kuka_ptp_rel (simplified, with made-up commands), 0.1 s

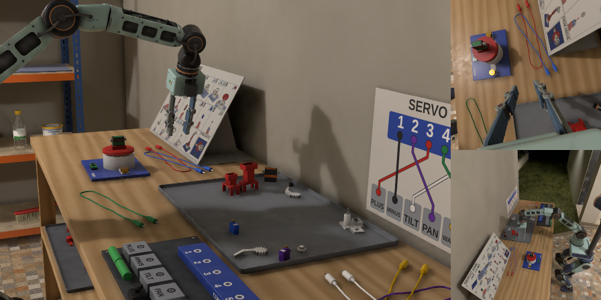R joints -6 47 -11 58 27 80 78, 652 98 166, -4 32 -95, 100 8 -1, 42. Torso joints 287. Base. Camera 91 -1502 540, 39 88 -25, 91 -40 1

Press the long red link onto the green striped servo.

PTP_REL {A1 1.04, A2 -0.56, A3 -0.62, A4 1.61, A5 2.25, A6 -2.66, A7 3.93}
